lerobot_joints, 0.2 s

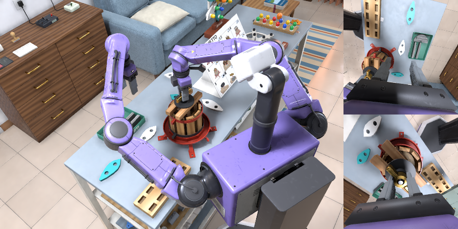R joints 138 -1 47 74 124 90 119, 518 10 271, 0 1 -100, -99 15 0, 32. L joints 119 30 84 60 -15 -143 23, 580 225 381, 0 0 -100, 91 40 0, 52. Torso joints 721. Base. Camera -359 457 1206, 63 -27 -73, -49 -87 -10
{"right_j1.pos": 137.8, "right_j2.pos": -0.9, "right_j3.pos": 46.5, "right_j4.pos": 74.1, "right_j5.pos": 124.0, "right_j6.pos": 89.7, "right_j7.pos": 118.8, "right_grip.pos": 34, "left_j1.pos": 119.4, "left_j2.pos": 30.1, "left_j3.pos": 84.4, "left_j4.pos": 60.2, "left_j5.pos": -15.4, "left_j6.pos": -143.4, "left_j7.pos": 22.5, "left_grip.pos": 55, "t1.pos": 721.2, "forward.pos": 0.0, "left.pos": 0.0, "turn_left.pos": 0.0}

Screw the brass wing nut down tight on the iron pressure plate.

{"right_j1.pos": 137.8, "right_j2.pos": -0.9, "right_j3.pos": 46.6, "right_j4.pos": 74.0, "right_j5.pos": 123.9, "right_j6.pos": 89.7, "right_j7.pos": 118.4, "right_grip.pos": 64, "left_j1.pos": 119.4, "left_j2.pos": 30.1, "left_j3.pos": 84.4, "left_j4.pos": 60.1, "left_j5.pos": -15.4, "left_j6.pos": -143.4, "left_j7.pos": 22.5, "left_grip.pos": 55, "t1.pos": 721.2, "forward.pos": 0.0, "left.pos": 0.0, "turn_left.pos": 0.0}
